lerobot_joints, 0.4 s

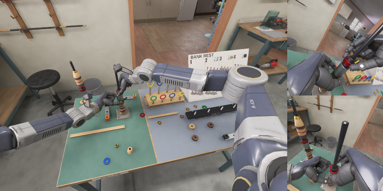R joints 27 88 -96 78 73 -41 64, 618 4 193, -4 47 -88, 100 8 0, 15, tips 17 26 124, 15 66 125, 7 45 63, -10 43 56, -22 42 51. L joints 34 76 -119 72 71 15 88, 619 10 127, 7 -93 -37, -100 -7 0, 15, tips 16 -25 125, 16 -64 125, 6 -45 63, -10 -41 57, -22 -41 51. Torso joints 590. Base. Head -12 45. Camera 115 -16 651, 69 -15 -71, -21 -98 0
{"right_j1.pos": 26.7, "right_j2.pos": 88.1, "right_j3.pos": -95.5, "right_j4.pos": 78.1, "right_j5.pos": 73.0, "right_j6.pos": -40.8, "right_j7.pos": 64.5, "right_grip.pos": 15, "right_thumb_x.pos": 17.4, "right_thumb_y.pos": 26.1, "right_thumb_z.pos": 124.3, "right_index_x.pos": 15.2, "right_index_y.pos": 66.3, "right_index_z.pos": 125.0, "right_middle_x.pos": 6.7, "right_middle_y.pos": 45.2, "right_middle_z.pos": 62.9, "right_ring_x.pos": -9.9, "right_ring_y.pos": 42.9, "right_ring_z.pos": 56.4, "right_little_x.pos": -22.1, "right_little_y.pos": 41.8, "right_little_z.pos": 50.9, "left_j1.pos": 34.0, "left_j2.pos": 76.3, "left_j3.pos": -119.0, "left_j4.pos": 72.1, "left_j5.pos": 70.9, "left_j6.pos": 14.7, "left_j7.pos": 88.4, "left_grip.pos": 15, "left_thumb_x.pos": 16.2, "left_thumb_y.pos": -24.6, "left_thumb_z.pos": 124.7, "left_index_x.pos": 15.7, "left_index_y.pos": -63.8, "left_index_z.pos": 125.2, "left_middle_x.pos": 6.4, "left_middle_y.pos": -45.0, "left_middle_z.pos": 62.8, "left_ring_x.pos": -9.7, "left_ring_y.pos": -41.3, "left_ring_z.pos": 57.0, "left_little_x.pos": -21.7, "left_little_y.pos": -40.8, "left_little_z.pos": 51.4, "t1.pos": 589.9, "forward.pos": 0.0, "left.pos": 0.0, "turn_left.pos": 0.0, "pan.pos": -11.9, "tilt.pos": 45.1}

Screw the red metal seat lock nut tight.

{"right_j1.pos": 27.0, "right_j2.pos": 88.1, "right_j3.pos": -95.4, "right_j4.pos": 78.2, "right_j5.pos": 73.3, "right_j6.pos": -40.9, "right_j7.pos": 64.0, "right_grip.pos": 0, "right_thumb_x.pos": 14.0, "right_thumb_y.pos": 37.9, "right_thumb_z.pos": 121.3, "right_index_x.pos": 16.9, "right_index_y.pos": 55.2, "right_index_z.pos": 122.1, "right_middle_x.pos": 6.7, "right_middle_y.pos": 45.1, "right_middle_z.pos": 62.4, "right_ring_x.pos": -10.0, "right_ring_y.pos": 42.9, "right_ring_z.pos": 56.7, "right_little_x.pos": -21.8, "right_little_y.pos": 42.0, "right_little_z.pos": 51.5, "left_j1.pos": 31.9, "left_j2.pos": 79.9, "left_j3.pos": -123.6, "left_j4.pos": 70.8, "left_j5.pos": 68.8, "left_j6.pos": 18.4, "left_j7.pos": 95.0, "left_grip.pos": 0, "left_thumb_x.pos": 16.2, "left_thumb_y.pos": -40.9, "left_thumb_z.pos": 120.6, "left_index_x.pos": 17.9, "left_index_y.pos": -49.1, "left_index_z.pos": 120.8, "left_middle_x.pos": 6.4, "left_middle_y.pos": -45.0, "left_middle_z.pos": 62.6, "left_ring_x.pos": -10.7, "left_ring_y.pos": -42.2, "left_ring_z.pos": 56.1, "left_little_x.pos": -21.6, "left_little_y.pos": -41.7, "left_little_z.pos": 50.5, "t1.pos": 589.9, "forward.pos": 0.0, "left.pos": 0.1, "turn_left.pos": 0.0, "pan.pos": -11.9, "tilt.pos": 45.1}
